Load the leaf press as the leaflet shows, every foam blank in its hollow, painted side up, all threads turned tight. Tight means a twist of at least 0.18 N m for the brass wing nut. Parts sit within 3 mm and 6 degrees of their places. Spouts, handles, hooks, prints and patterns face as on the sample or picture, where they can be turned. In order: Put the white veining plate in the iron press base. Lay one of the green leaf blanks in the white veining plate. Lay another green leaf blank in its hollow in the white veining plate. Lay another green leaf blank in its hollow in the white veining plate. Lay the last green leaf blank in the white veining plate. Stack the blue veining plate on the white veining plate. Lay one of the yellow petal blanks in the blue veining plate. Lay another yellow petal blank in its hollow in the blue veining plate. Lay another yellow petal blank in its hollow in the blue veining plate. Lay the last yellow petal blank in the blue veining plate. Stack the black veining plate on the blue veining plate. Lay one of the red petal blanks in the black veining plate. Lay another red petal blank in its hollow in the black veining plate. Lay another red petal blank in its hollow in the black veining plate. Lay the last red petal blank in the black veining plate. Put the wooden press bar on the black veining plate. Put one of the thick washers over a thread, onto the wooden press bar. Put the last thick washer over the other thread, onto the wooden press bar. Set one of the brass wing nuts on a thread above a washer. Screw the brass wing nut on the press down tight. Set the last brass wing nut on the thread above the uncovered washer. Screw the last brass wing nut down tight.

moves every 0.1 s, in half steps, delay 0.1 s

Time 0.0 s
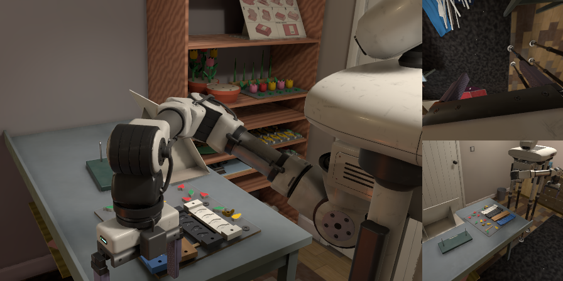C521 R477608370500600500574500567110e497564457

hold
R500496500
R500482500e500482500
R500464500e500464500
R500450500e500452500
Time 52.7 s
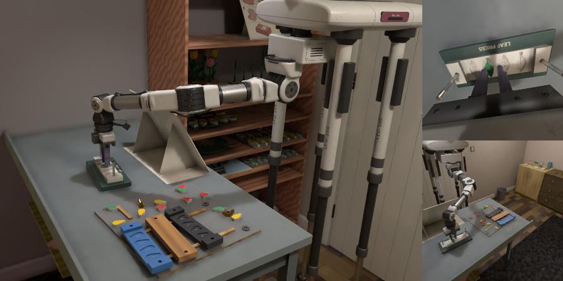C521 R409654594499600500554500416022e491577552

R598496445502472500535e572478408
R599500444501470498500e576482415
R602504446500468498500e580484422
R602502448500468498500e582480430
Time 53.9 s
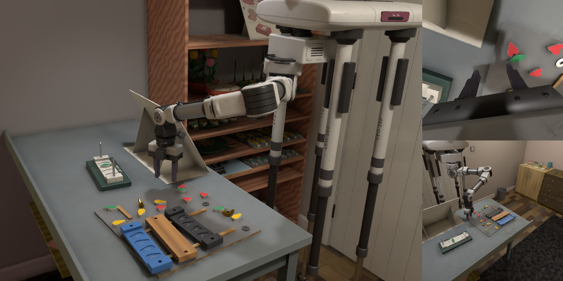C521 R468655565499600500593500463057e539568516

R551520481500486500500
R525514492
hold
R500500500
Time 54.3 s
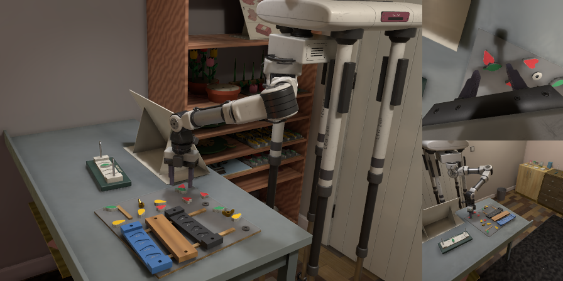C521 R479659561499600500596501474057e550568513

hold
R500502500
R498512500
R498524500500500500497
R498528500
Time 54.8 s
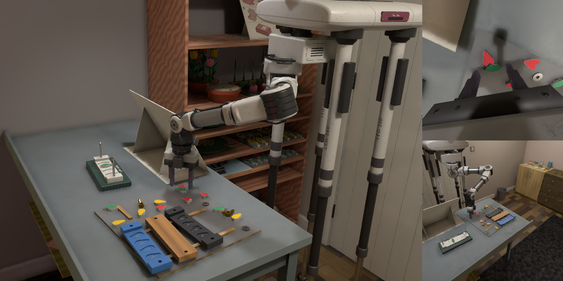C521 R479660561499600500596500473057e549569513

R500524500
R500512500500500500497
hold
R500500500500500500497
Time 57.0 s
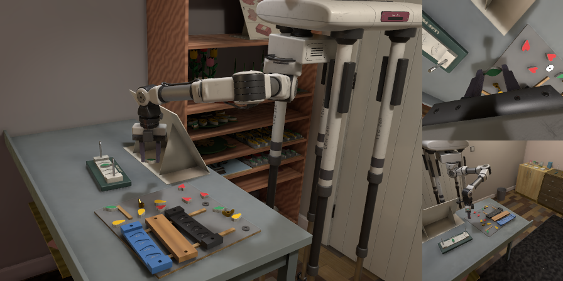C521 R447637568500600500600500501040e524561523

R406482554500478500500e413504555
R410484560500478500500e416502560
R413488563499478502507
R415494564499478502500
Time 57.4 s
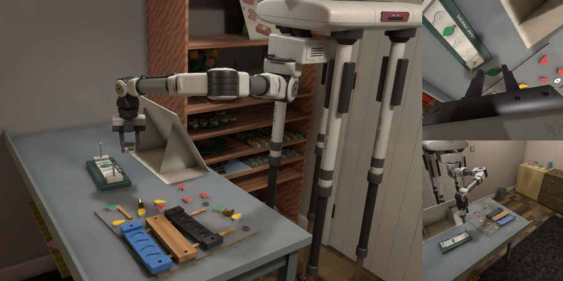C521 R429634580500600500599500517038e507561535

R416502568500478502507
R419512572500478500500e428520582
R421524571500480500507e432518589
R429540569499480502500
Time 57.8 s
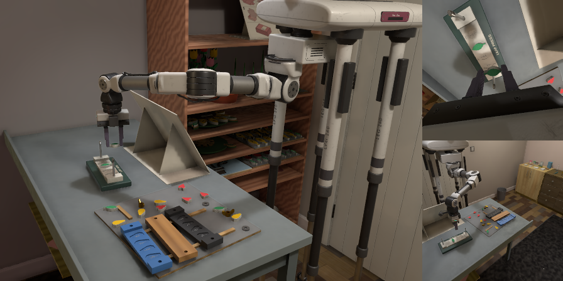C521 R412636595501600501595499532037e491566552

R437556563499480502507
R450572549500482502500
R465580533500484502500
R482572517500488502507
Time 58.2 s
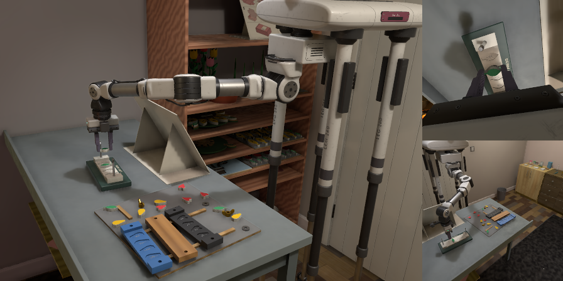C521 R402650605500600501590499544035e483576567

R493554506500492502500e492526516
R498530500
R500512500500498500500
R500502500498500500507
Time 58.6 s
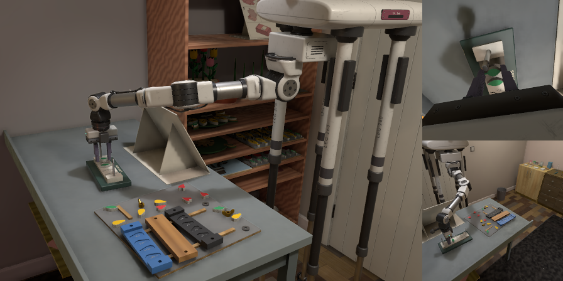C521 R401657606500600501588500548035e482579569

hold
R500498500500500500500
R501500498
R500506498
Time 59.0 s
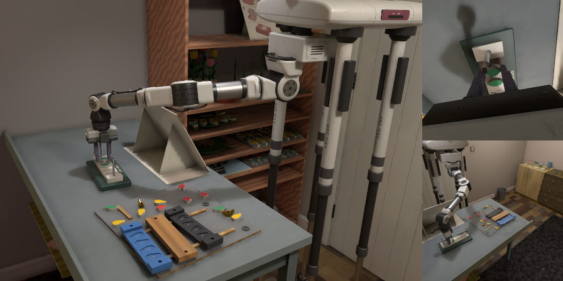C521 R401657606500600500588500548034e482579569

R500510498500500500507
R498512500
R500510500
R500508500
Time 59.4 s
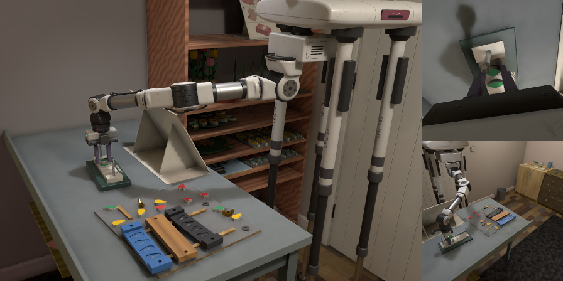C521 R401659606500600500588500548034e482580569

hold
hold
R500500500500500500515
hold
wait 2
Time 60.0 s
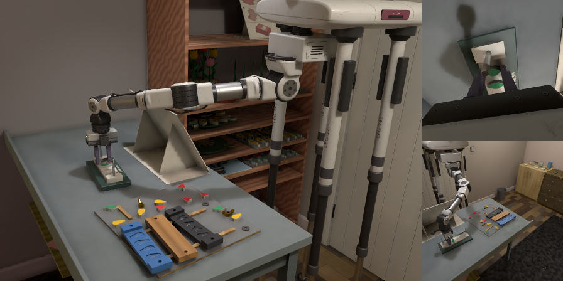C521 R401659606500600500588500548033e482581570

hold
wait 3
R500500500500500500497
hold
hold
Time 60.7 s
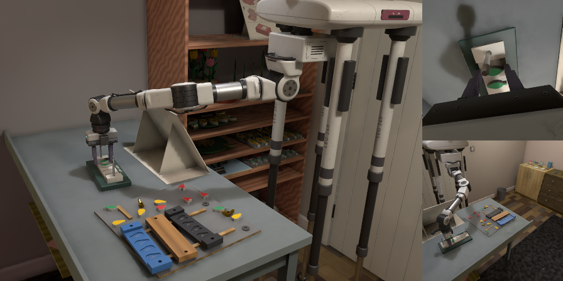C521 R401659606500600500588500548048e482581570

R500500500500500500497
R500500500500500500497
hold
R500500500500500500497
hold
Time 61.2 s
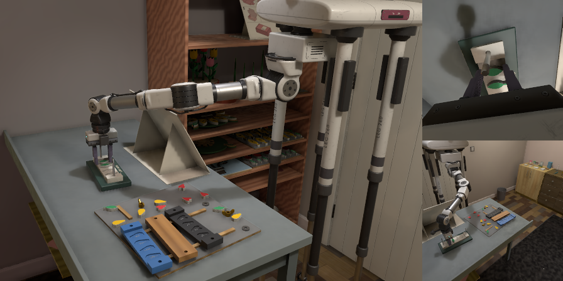C521 R401659606500600500588500548042e482581570

R500500500500500500497
hold
R500500500500500500497
hold
R502498501500500500497
hold
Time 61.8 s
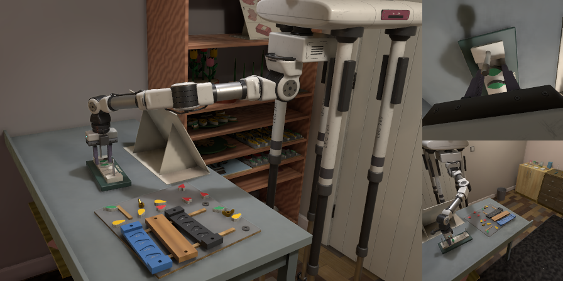C521 R401659606500600500588500548039e482581570

R502500501500500500497
R500502500
R500502500500500500497
hold
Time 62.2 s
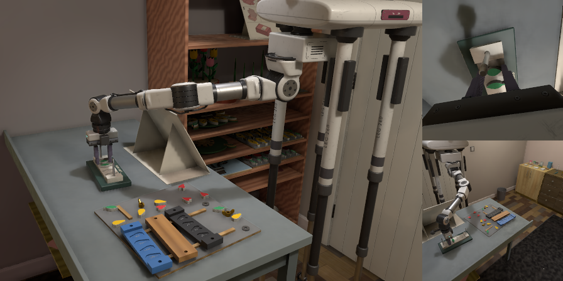C521 R401659606500600500588500548038e482581569

R500500500500500500497
R500500500
R500500500500500500512
hold
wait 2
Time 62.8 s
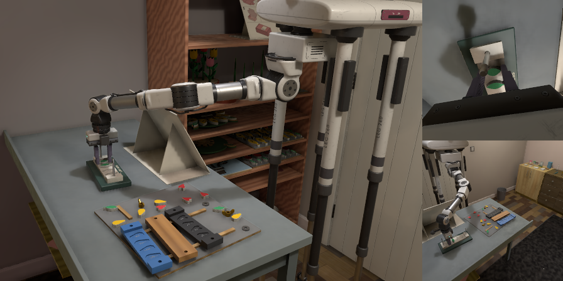C521 R401659606500600500588500548036e482581569

hold
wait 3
R500500500500500500497
hold
hold
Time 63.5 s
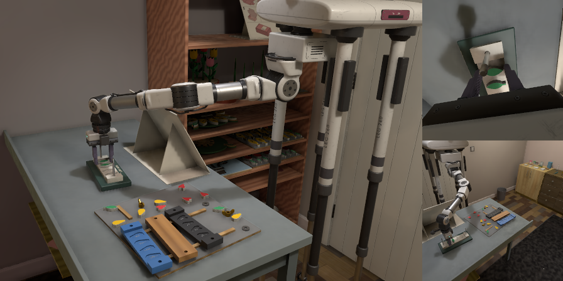C521 R401659606500600500588500548049e482581569

R500500500500500500497
R500500500500500500497
hold
R500500500500500500497
hold
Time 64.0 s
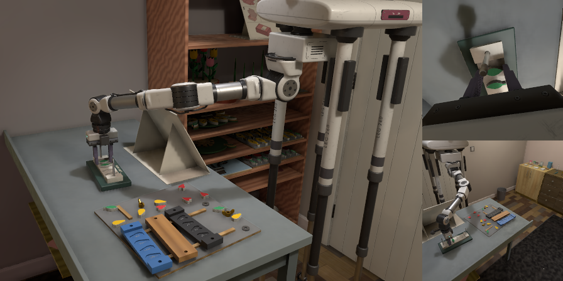C521 R401659606500600500588500548043e482581569

R500500500500500500497
hold
R500500500500500500497
hold
R502500501500500500497
hold
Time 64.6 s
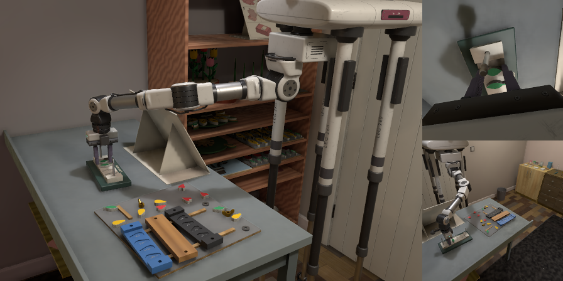C521 R401659606500600500588500548040e482581569

R502500501500500500497
hold
R500500500500500500497
hold
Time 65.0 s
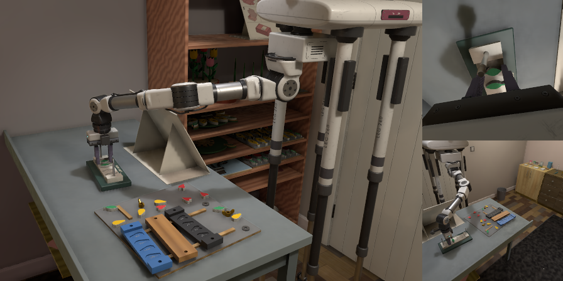C521 R401659606500600500588500548038e482581569

R500500500500500500497
hold
R500500500500500500512
hold
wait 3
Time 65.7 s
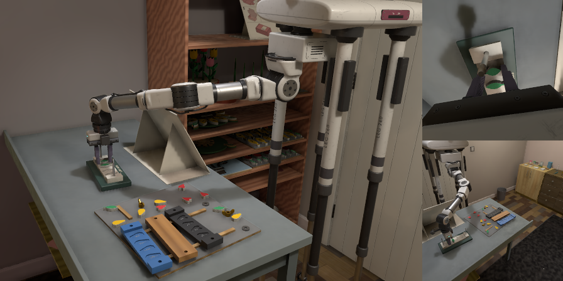C521 R401659606500600500588500548036e482581569

hold
hold
hold
R500500500500500500497
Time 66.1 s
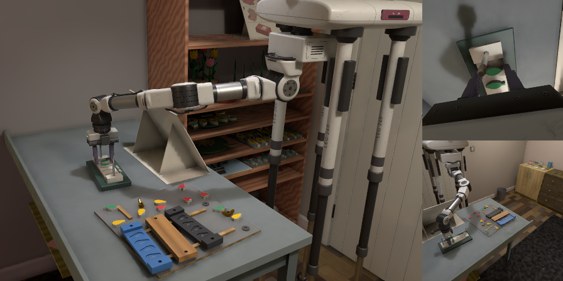C521 R401659606500600500588500548049e482581569

hold
hold
hold
R500500500500500500497
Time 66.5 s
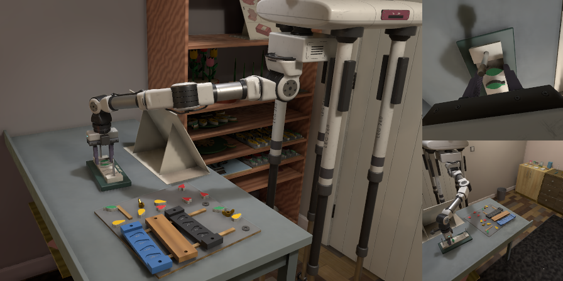C521 R401659606500600500588500548046e482581569

hold
R500500500500500500497
R500500500500500500497
R500500500500500500497
R500500500500500500497
R500500500500500500497
R500500500500500500497
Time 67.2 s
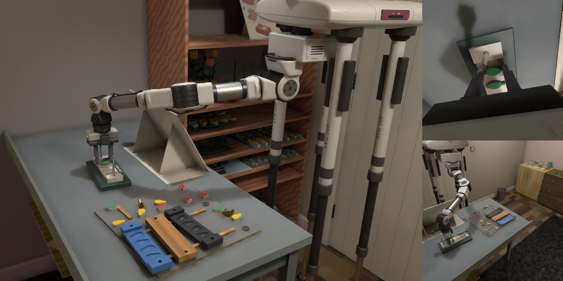C521 R401659606500600500588500548041e482581569

R500500500500500500497
R500500500500500500497
R502500500
R502500501500500500497
hold
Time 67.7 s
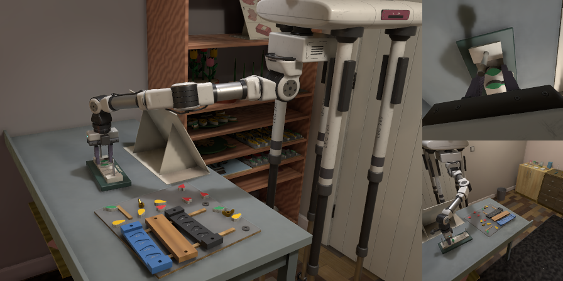C521 R402659606500600500588500548038e482581569

R500502502500500500497
hold
R502502500500500500497
hold
R500502500500500500497
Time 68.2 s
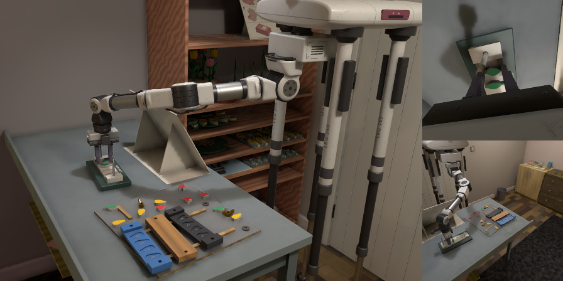C521 R402659607499600500588500548036e482581568

R500500500500500500513
hold
hold
hold
hold
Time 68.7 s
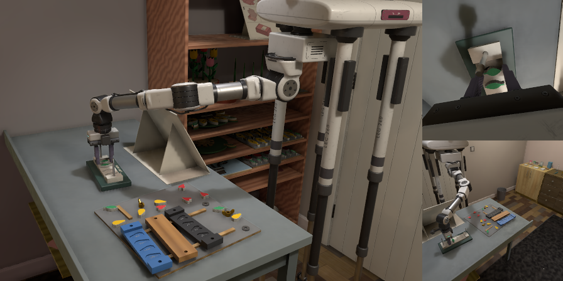C521 R402659607499600500588500548048e482581568

hold
hold
hold
R496500499
R493500496
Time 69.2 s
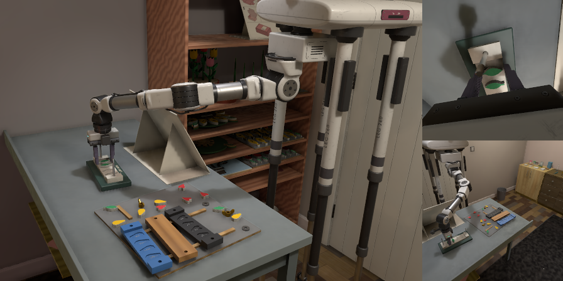C521 R402659606499600500588500548049e482581568

hold
R495500497
hold
hold
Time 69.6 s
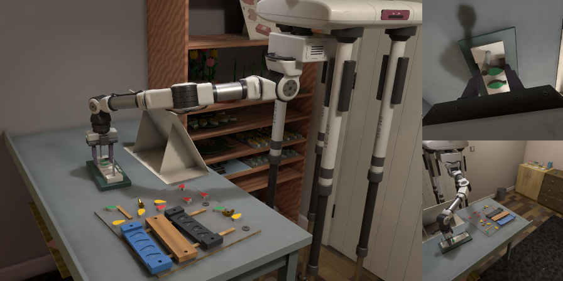C521 R401659606499600500588500548049e482581569

R502500500
R502500501
R502500501
hold
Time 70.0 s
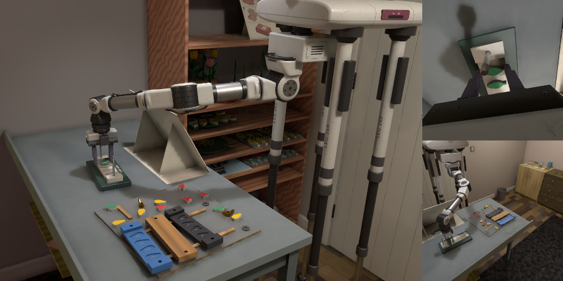C521 R401659606499600500588500548049e482581569

hold
hold
R500478498500496500500
R501454496500492500500
R504426484500484500500
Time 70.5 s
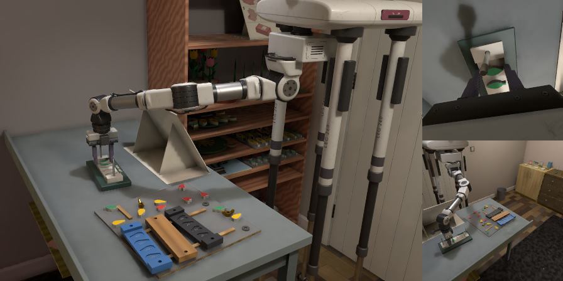C521 R401657606499600500587500549049e482579568

R511414468500476500500
R518418442500470498500
R524434424501470498500e533456442
R529452408502468500500
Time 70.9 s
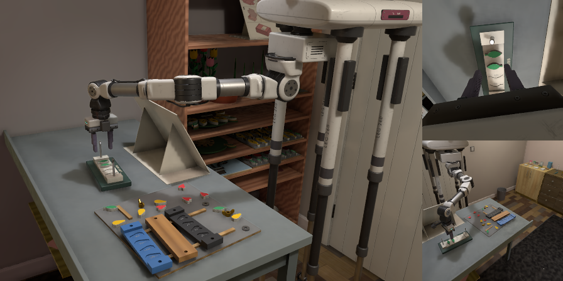C521 R403642600499600500579501561049e485572562

R531466402500466500500
R534478397500466500500
R534490397500466498500e547488441
R534496395500466498500e548490445
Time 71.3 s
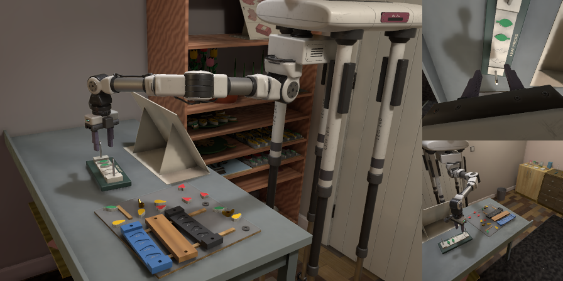C521 R409634580499600500563500578049e494567548

R532500397500466500497e547492449
R534504397500466500500e548498451
R534510397500464500500e545502456
R532518397500466500500e544506460
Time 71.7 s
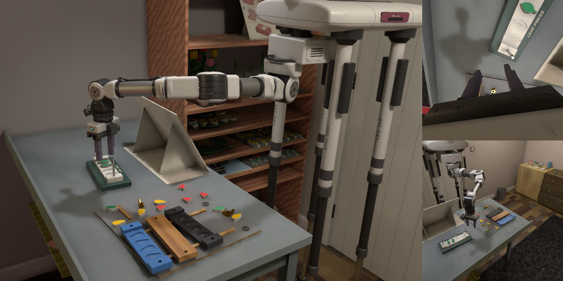C521 R416634559499600500542500591049e504565537

R533530401500466500497e537510466
R531546408500468498500e533518473
R527560417500468500497
R521574435500470500500
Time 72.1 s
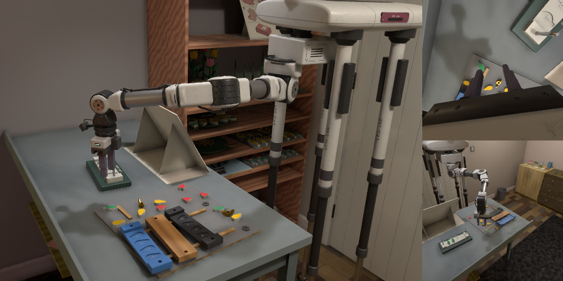C521 R422640538500600500519500598043e512568530

R514580455500472500497
R506572476500478500500
R503554489498486500497e498524500
R501530498498494500500e496506501
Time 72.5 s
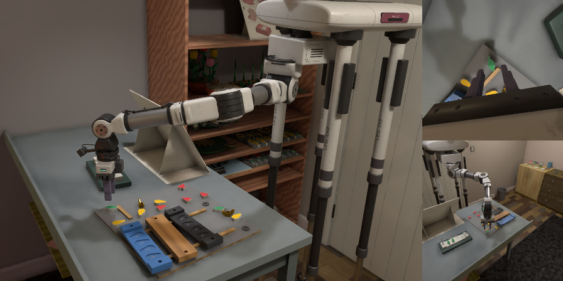C521 R426655528500600501499499600037e514577527

R500510500500498500497e499500502
hold
hold
R500512502
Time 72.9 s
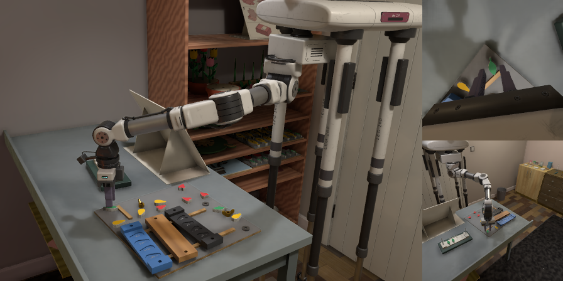C521 R426659527500600500496499600031e514578528

R500524502500500500497
R499528502
R498522500500500500497
hold
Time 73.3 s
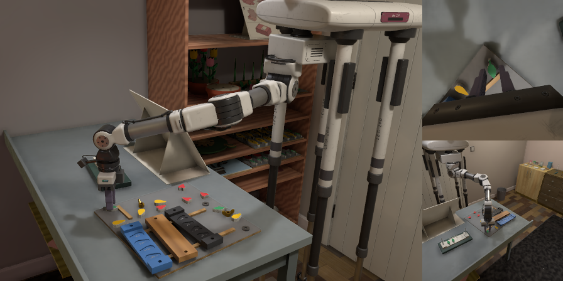C521 R426663528500600501496499600028e513580528

R500504500498502500497
R500500500
R500500500500500500497
hold
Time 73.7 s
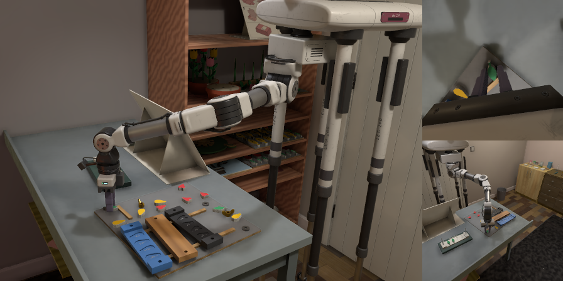C521 R426664528500600500497500600022e513581528

R500500500500500500497
hold
R500500500500500500497
R500500500500500500497
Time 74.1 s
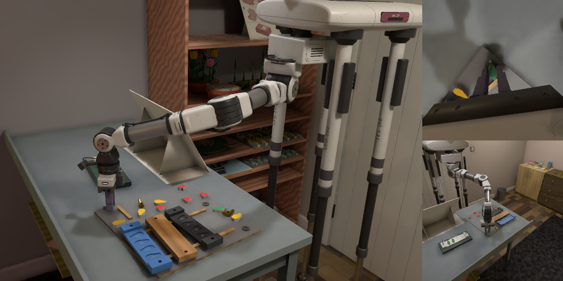C521 R426664528500600500497500600018e513581528

R500500500500500500497
hold
R500500500500500500497
R500496500
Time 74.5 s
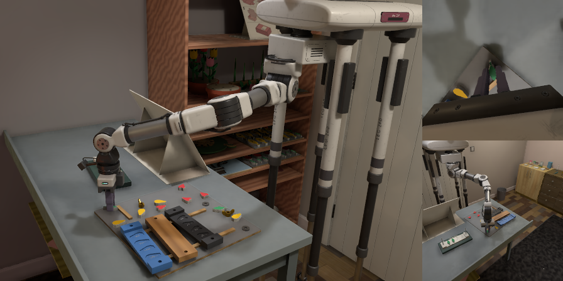C521 R426664528500600500497500600015e513581528

R500478500500498500497
R499456504
R495430520500494500500e500456500
R491416539500488500497e495450503
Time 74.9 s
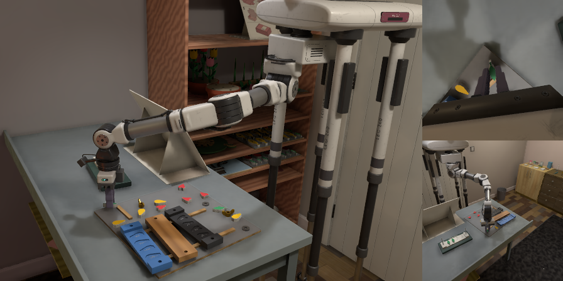C521 R425660528500600500496500600014e514579528

R484418562500486500500e488450511
R479434580502484500500e480460519
R476446593502484500500e469468526
R475456597500484500500e465472532
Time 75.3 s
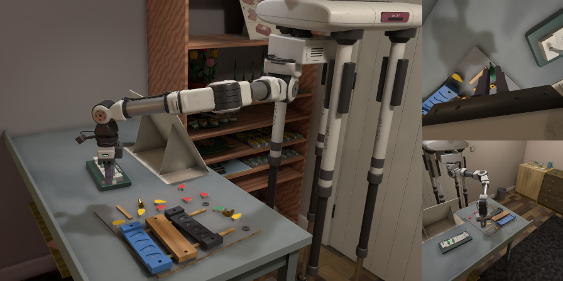C521 R423644540499600500486500599014e512569530

R474464601500484500500e462476536
R472470602500484500500
R472474604500484500500
R472476604500484500500e458488548
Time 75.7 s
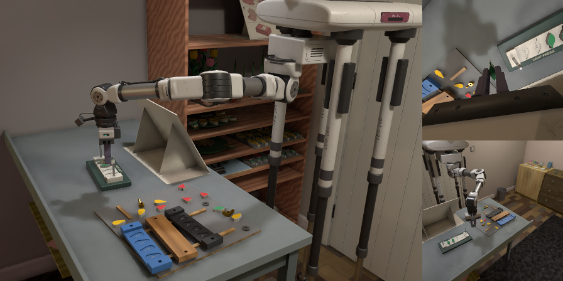C521 R417636560500600500475500597014e504564537

R474484601500484500500e455488552
R475498597502484500500e457498552
R479534581502484500500
R484570562500484500500
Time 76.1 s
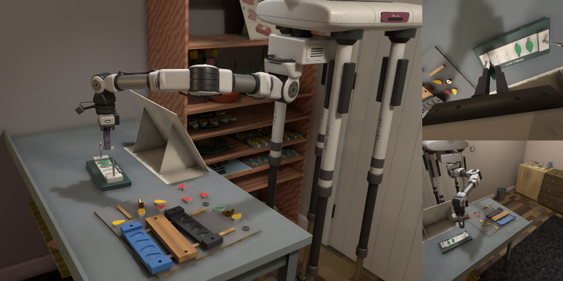C521 R411633583500600500463500593014e494564549

R491594537500486500500
R493594520500488502500e483546516
R498578507500490502500
R499554502
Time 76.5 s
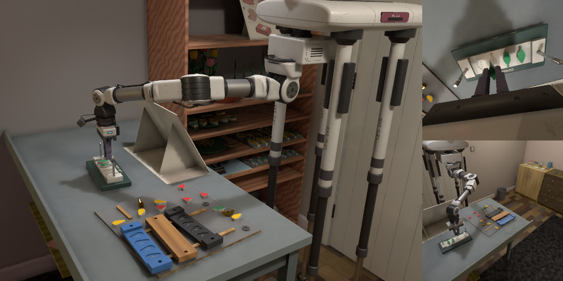C521 R410652590500600500454500589014e490573553

R500530500500498500500
hold
hold
hold
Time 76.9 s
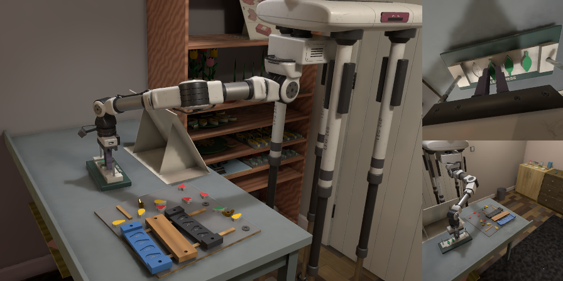C521 R410657591500600500452500588014e489576554

hold
R500504500500498500500
R500510500
R500514500
R500512500
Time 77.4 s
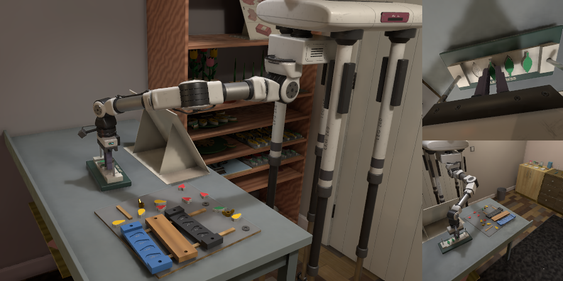C521 R410658591500600500451500587014e489576554

hold
hold
hold
R500500500500500500508
hold
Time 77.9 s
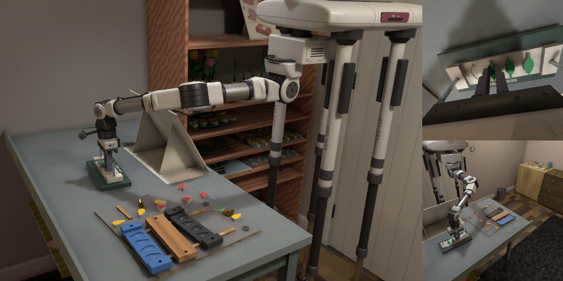C521 R410659591500600500452500587014e489577554

hold
hold
hold
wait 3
R502476500
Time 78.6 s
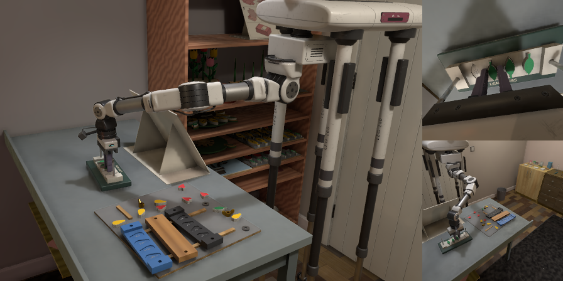C521 R410659591500600500452500587022e489577554

R503448497500502500500e506466492
R512416489500504500500e517448479
R526404479500506500500e529442466
R546410462500508500500e547442447
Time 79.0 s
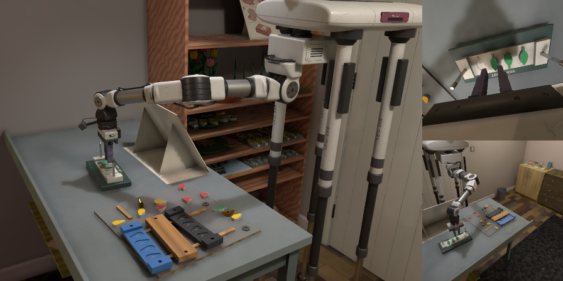C521 R412645588499600500454500589022e493568550

R566428449500508500500e562446435
R582452438500508498500e577454427
R591472434501510498507e583466428
R596492431501510498500e591476428
